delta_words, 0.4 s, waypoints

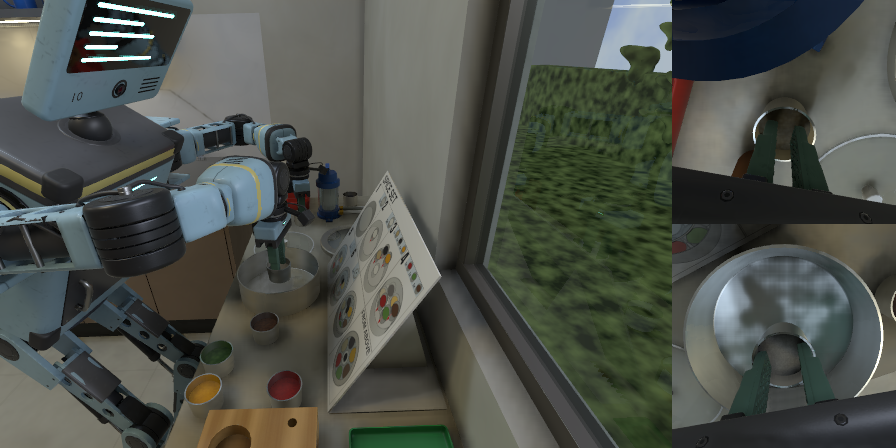R -145 440 665, 0 100 0, -17 0 -99, 28. L -126 478 1027, -1 100 0, 25 0 -97, 15. Base. Camera 522, -1 46 89, 100 2 0

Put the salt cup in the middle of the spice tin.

R down 34 tipaway 0 open 2 L down 3 tipaway 0 B500500500
